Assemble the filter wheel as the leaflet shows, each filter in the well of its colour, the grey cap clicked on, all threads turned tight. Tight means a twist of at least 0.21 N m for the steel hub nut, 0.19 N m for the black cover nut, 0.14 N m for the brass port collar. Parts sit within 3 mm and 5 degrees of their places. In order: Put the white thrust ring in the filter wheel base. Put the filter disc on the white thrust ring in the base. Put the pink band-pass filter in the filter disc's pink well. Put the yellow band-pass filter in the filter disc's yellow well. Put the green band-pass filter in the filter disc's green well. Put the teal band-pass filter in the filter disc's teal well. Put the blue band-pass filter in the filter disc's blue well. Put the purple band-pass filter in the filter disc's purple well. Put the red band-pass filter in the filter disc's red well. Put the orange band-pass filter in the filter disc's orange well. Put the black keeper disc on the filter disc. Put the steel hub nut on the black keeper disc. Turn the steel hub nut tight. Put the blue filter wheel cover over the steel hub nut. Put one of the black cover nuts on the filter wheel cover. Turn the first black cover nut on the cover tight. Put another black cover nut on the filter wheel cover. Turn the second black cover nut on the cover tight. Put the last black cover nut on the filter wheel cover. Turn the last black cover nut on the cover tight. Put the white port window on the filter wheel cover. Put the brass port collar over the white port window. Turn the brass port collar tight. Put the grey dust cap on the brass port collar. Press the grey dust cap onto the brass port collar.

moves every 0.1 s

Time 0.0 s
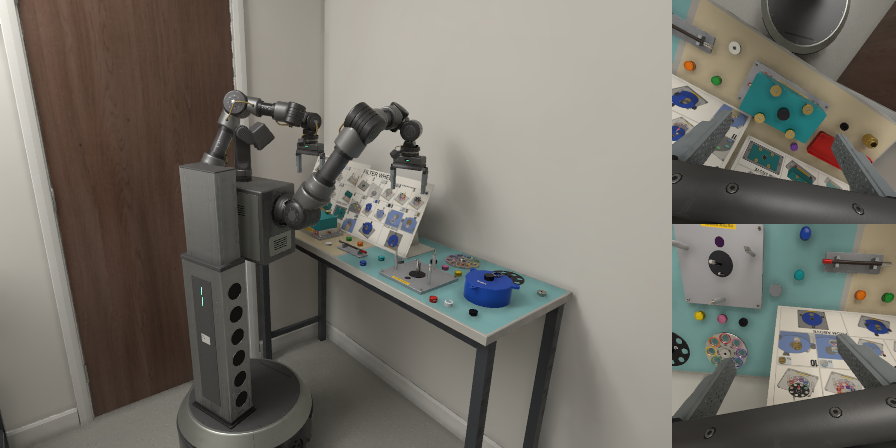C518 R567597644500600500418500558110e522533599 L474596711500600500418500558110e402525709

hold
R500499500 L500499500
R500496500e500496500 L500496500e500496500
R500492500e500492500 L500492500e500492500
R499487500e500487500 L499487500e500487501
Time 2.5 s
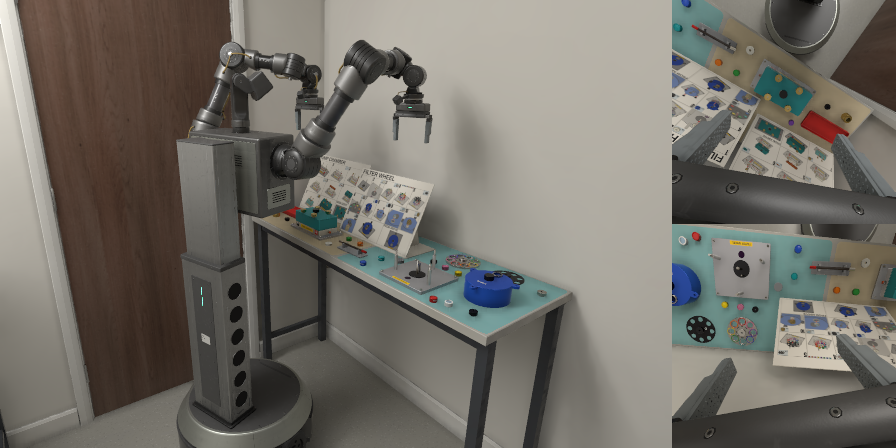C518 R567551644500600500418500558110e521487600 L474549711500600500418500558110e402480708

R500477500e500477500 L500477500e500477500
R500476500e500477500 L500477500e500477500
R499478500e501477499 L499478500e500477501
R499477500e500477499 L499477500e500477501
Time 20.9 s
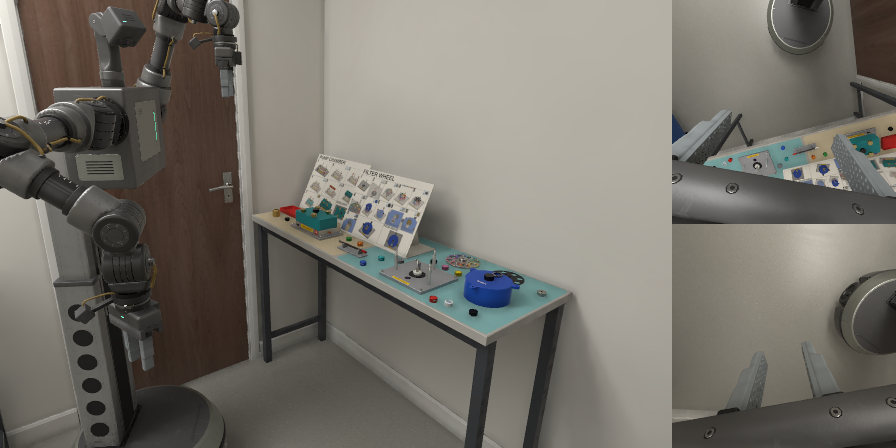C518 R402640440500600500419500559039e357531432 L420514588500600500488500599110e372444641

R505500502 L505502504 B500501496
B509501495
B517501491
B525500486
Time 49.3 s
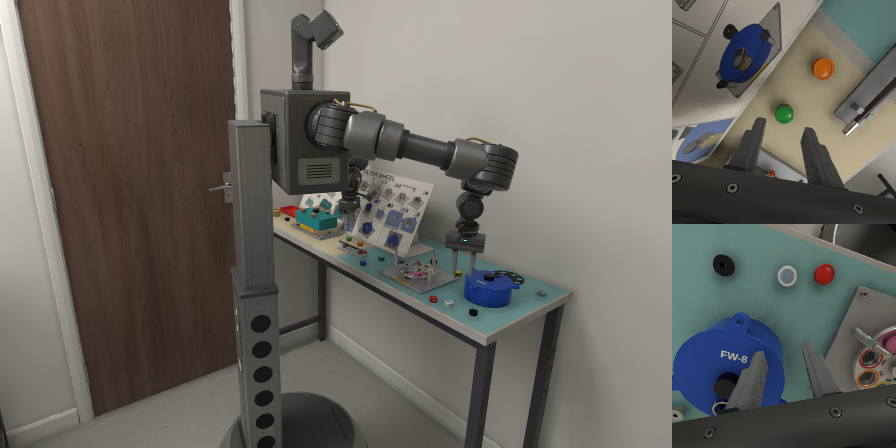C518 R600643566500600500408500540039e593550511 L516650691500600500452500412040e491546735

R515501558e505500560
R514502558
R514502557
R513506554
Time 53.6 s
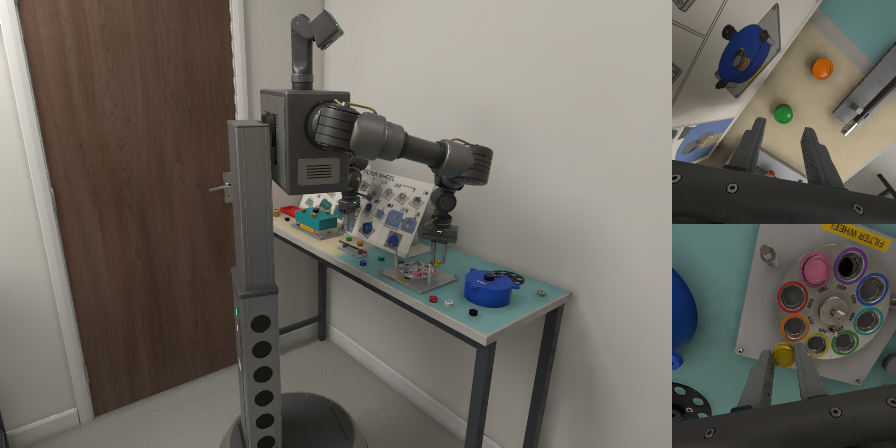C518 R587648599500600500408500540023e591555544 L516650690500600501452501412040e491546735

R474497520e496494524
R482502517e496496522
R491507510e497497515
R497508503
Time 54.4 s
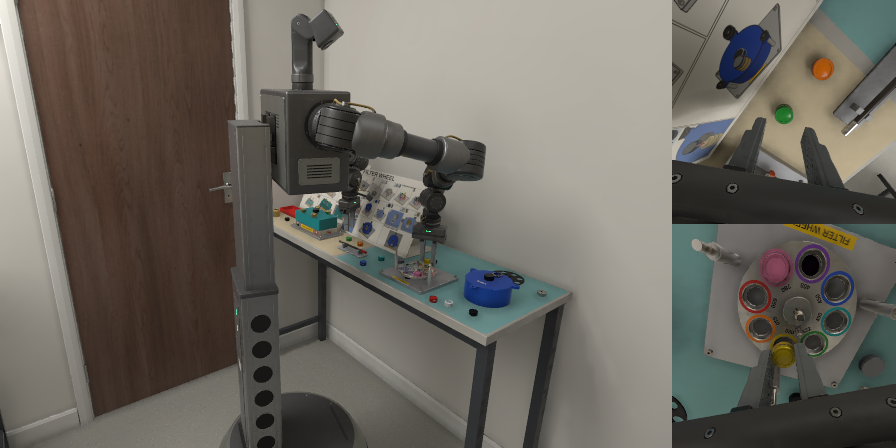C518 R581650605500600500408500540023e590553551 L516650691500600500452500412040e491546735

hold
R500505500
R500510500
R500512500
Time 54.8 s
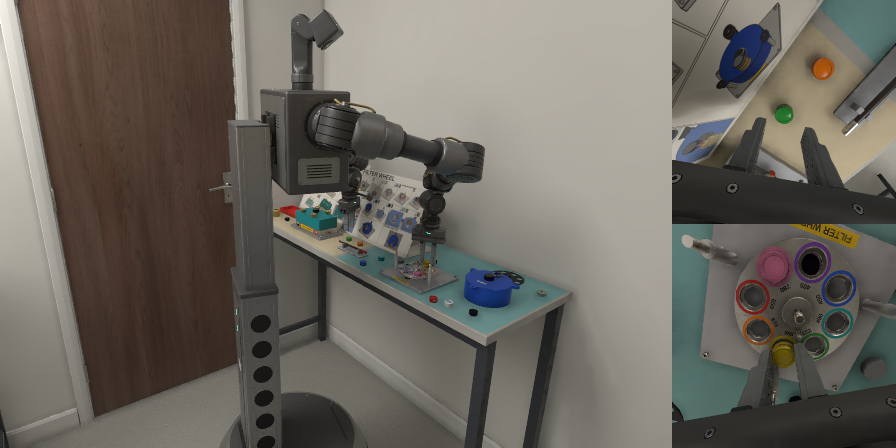C518 R581652605500600500408500540023e589555552 L516650691500600500452500412040e491546735

R500510500
hold
hold
R500500500
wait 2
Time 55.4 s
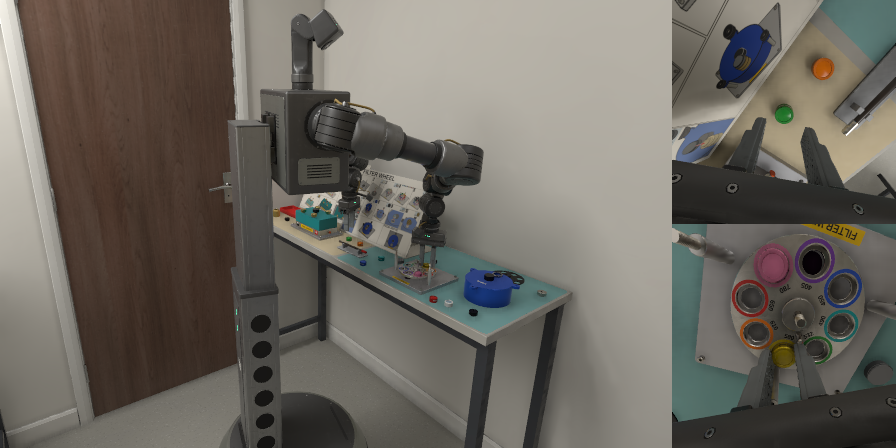C518 R581654605500600500408500540023e589557552 L516650691500600500452500412040e491546735

L500507500499500500500
L500514499
L500521500
L500523499
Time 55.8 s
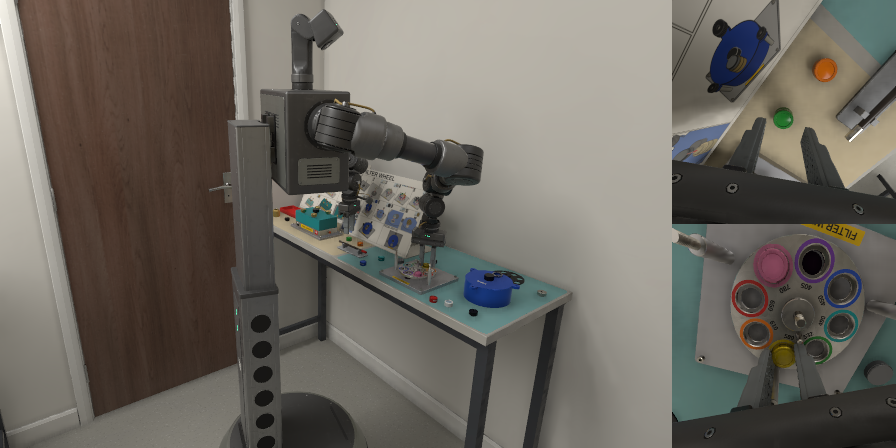C518 R581654605500600500408500540023e589556552 L516654690500600500452500412040e491548735

L500521500
L500516499
L500509500500500500500
L500503500
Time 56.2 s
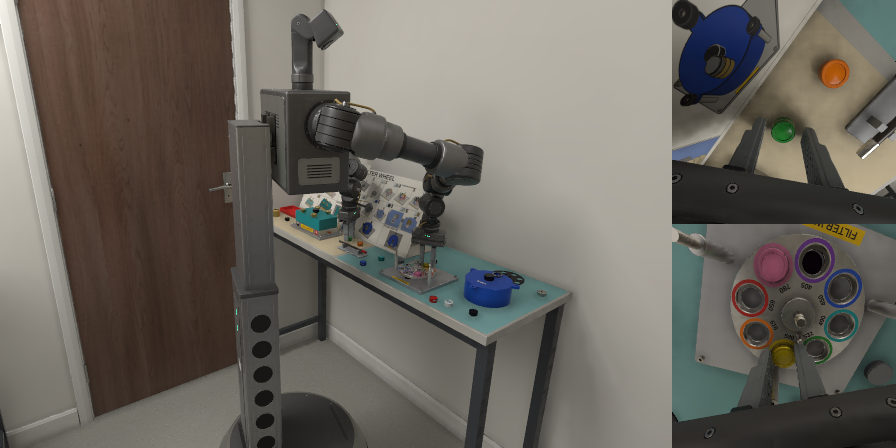C518 R581654605500600500408500540023e589556552 L516661690500600500452500412040e492553733

hold
L500499500500500500478
hold
L500500500
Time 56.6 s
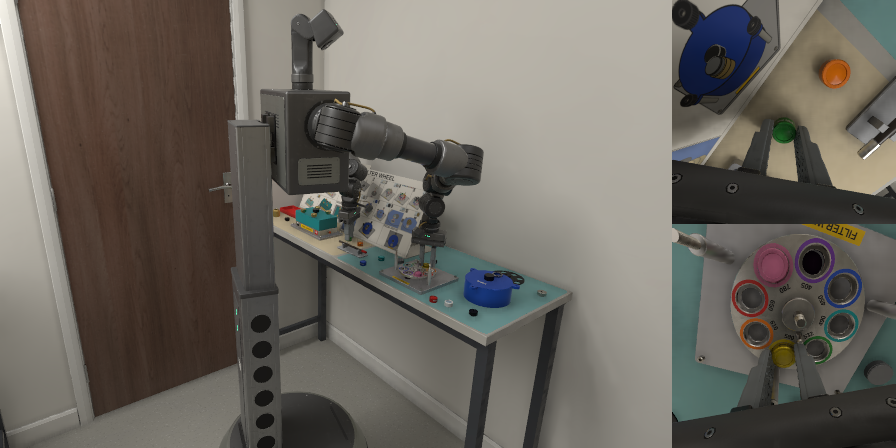C518 R581654605500600500408500540023e589556552 L516661691500600499452499412024e492553733

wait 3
R500500500500500500510 L500500500500500500490
R500500500500500500506
hold
hold
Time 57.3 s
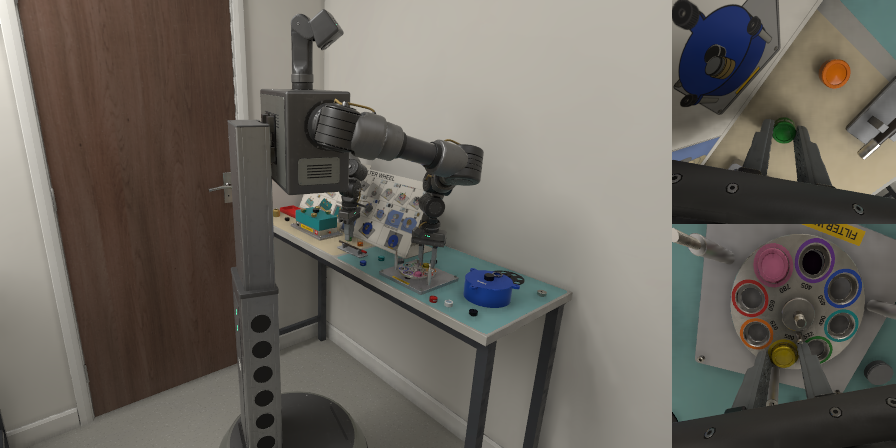C518 R581654605500600500408500540029e589557552 L516661691500600499452499412024e492553733

hold
hold
R500495500 L500494499
R500486500 L501484499
R498474497 L505475493e509484500
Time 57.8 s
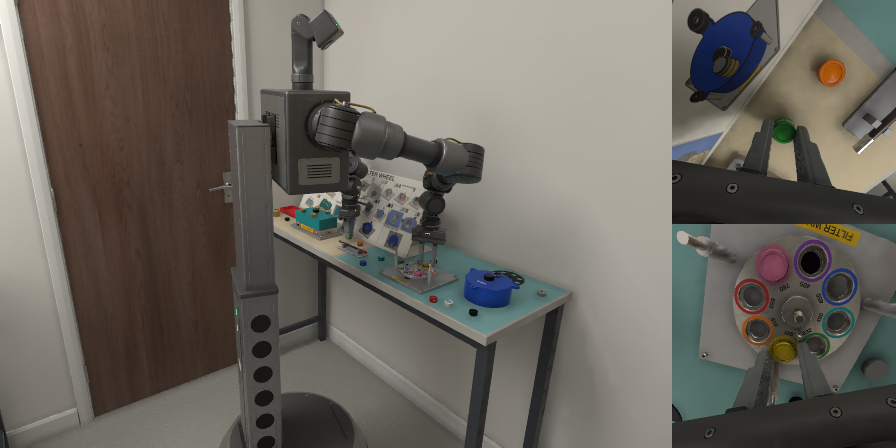C518 R581651605500600500408500540029e589555552 L516657690500600499452500412024e491552734

R494465492 L512471483
R488466485500499500510e509473489 L520476470
R481477476e508475488 L528485459
R474489467499498500500e507484483 L533493452
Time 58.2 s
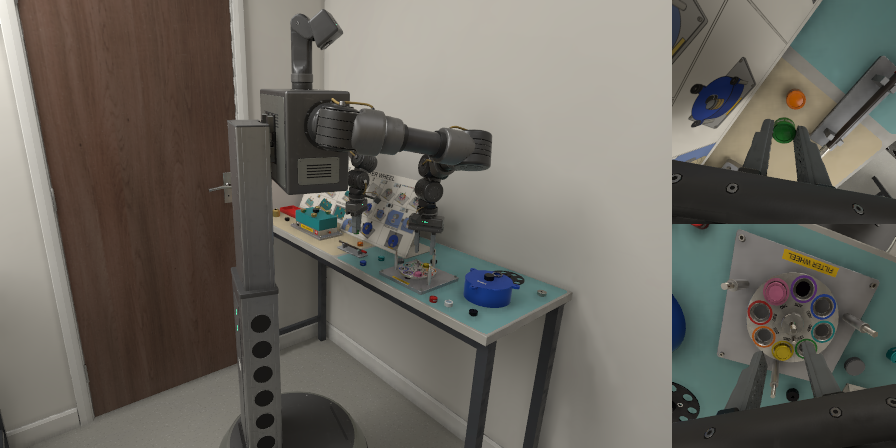C518 R575640599500600500408500539039e592546547 L524649679500600499452500412024e504547729

R468499461e505498478 L535497450
R465502458500498500500e504504475 L535497449
R463504457 L535497448
R463504457500498501500 L534498449
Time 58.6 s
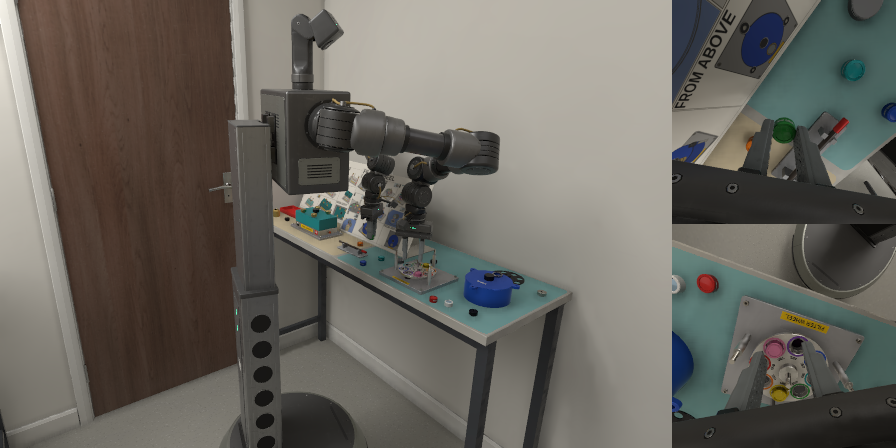C518 R562641582501600500407501537039e594546539 L538648659500600500452500412024e524549713

R464504457e500501488 L534498450
R465504457499498501500e501500491 L534498450
R466503459e499505494 L534498450
R469503465e498512494 L534498451
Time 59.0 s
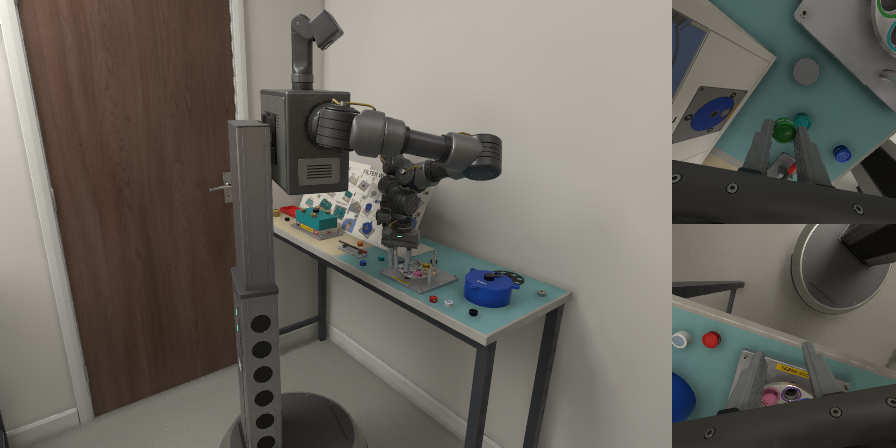C518 R549642566500600500406500535039e594548534 L552648640499600500452499412024e538550695

R476502473500499500500 L534497450
R486501483 L534497450
L534498450
R498500498 L533499453
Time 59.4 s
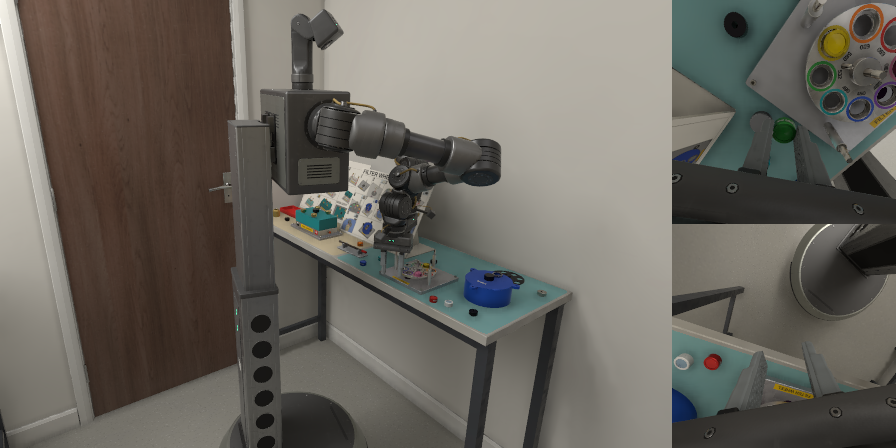C518 R544643560500600500406500534039e594551533 L565647621499600500452500412024e547551674

L530501457
L522503468
L513507481
L505507493
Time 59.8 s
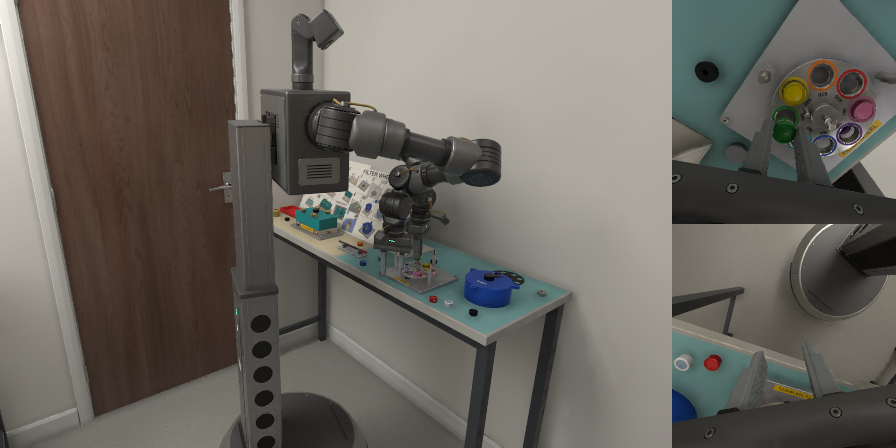C518 R544643560500600500406500534039e594551533 L573649610500600500452500412024e550552659

L501505499
hold
R500500501
hold
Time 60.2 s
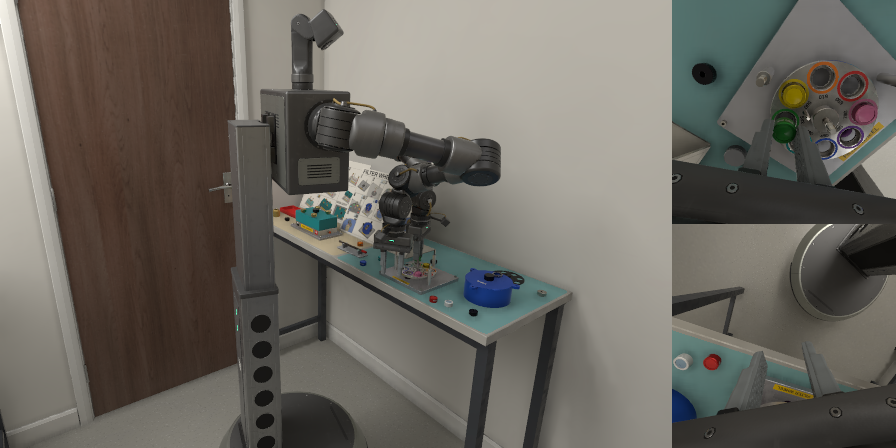C518 R544643560500600500406500534039e594551533 L573650610500600500452500412024e550553658

L500501499
L500506500
L499511500
L499513500
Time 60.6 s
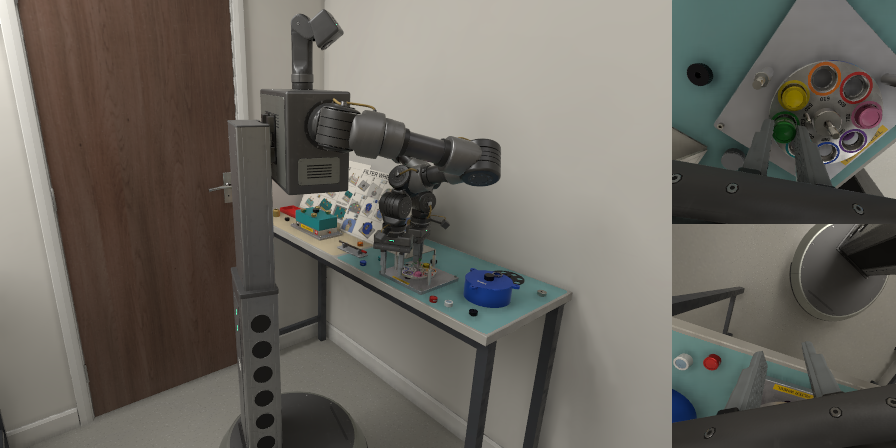C518 R544643560500600500406500534039e594551533 L573652610500600500452500412024e550554658

L499510499
L500506499
hold
hold
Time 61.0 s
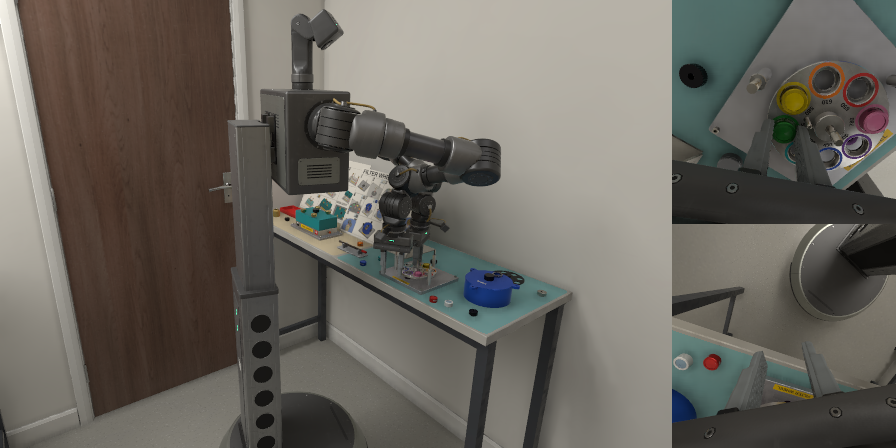C518 R544643560500600500406500534039e594551533 L573655609500600500452500412024e549556657

hold
L500500500500500500510
L500500500500500500506
hold
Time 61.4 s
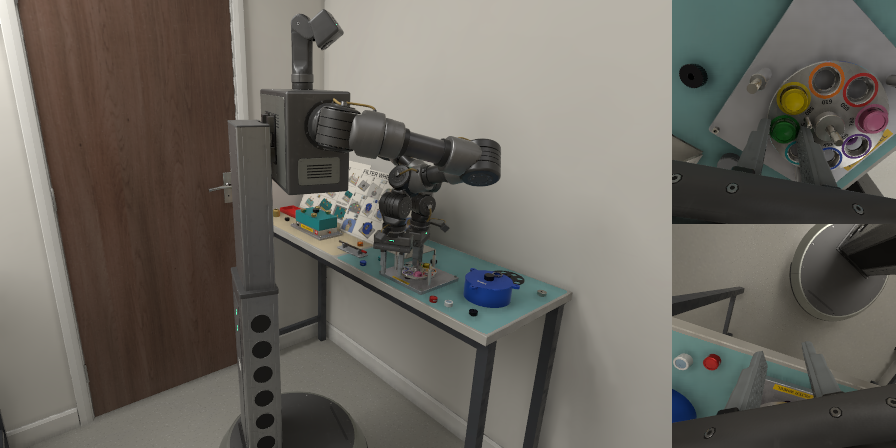C518 R544643560500600500406500534039e594551533 L573655609500600500452500412033e549556657

hold
L499498501
L499488501
L498478503
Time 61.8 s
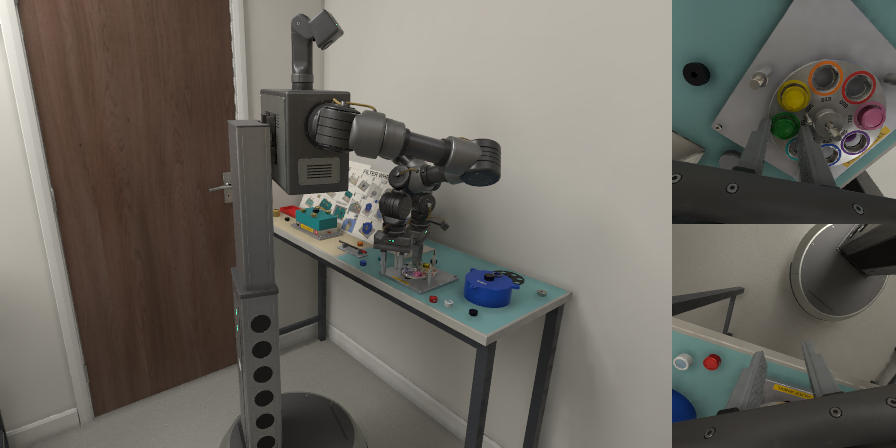C518 R544643560500600500406500534039e594551533 L573652610500600500452500412030e550555658

L492474508
L483479517500500500510
L472489527e496490536
L464498536
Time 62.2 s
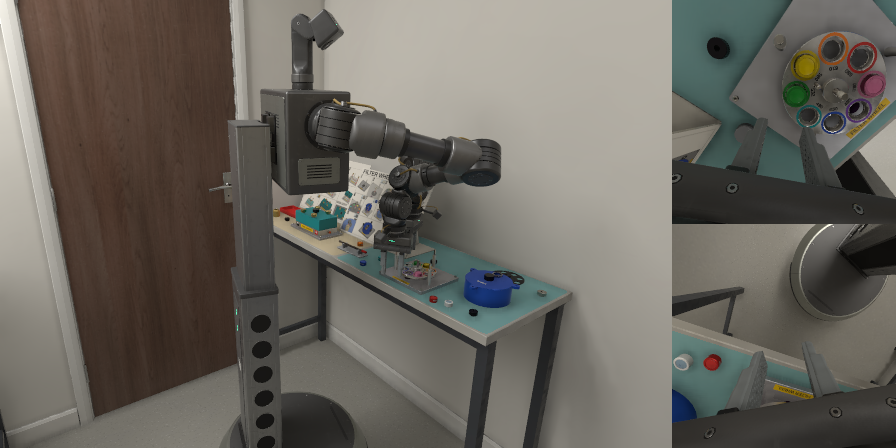C518 R544643560500600500406500534039e594551533 L566645617501600500452500412040e549550667

L459504541
L458506542
L460506540
L465506534
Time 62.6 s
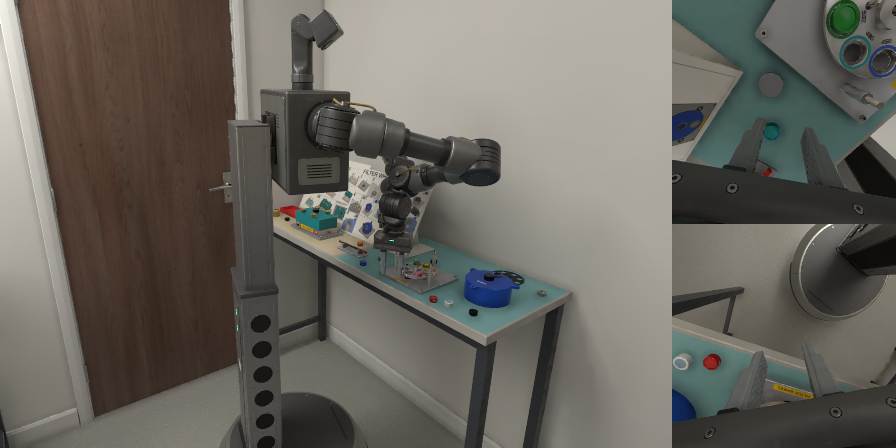C518 R544643560500600500406500534039e594551533 L550647632500600499452500412040e543551685

L476507523
L487509513
hold
hold
